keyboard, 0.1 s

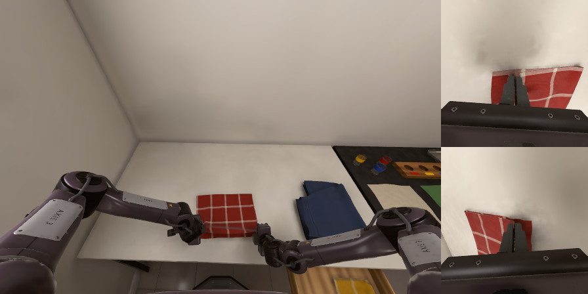R 179 817 237, -2 82 57, 3 57 -82, 2. L -110 813 244, -2 95 30, -4 -30 95, 2. Base. Head 0 46. Camera 1646, 0 72 70, 100 0 0

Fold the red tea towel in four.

R> s1 z22 L> s1 z22
